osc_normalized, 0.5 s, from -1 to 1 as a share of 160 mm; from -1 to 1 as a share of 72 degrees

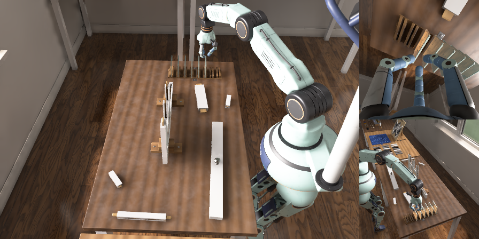R 321 -611 136, -1 -4 -100, 100 -3 -1, 22, tips 0 -19 147, 16 10 147, -16 10 147. Base. Camera 414 805 1097, 2 -69 -72, -100 -3 0

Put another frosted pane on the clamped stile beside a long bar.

[-0.015, -0.016, -0.077, 0.036, -0.005, 0.010, 0.69, 0.000, 0.000, 0.000, 0.000, 0.000, 0.000, 0.000, 0.000, 0.000, 0.000, 0.000, 0.000]
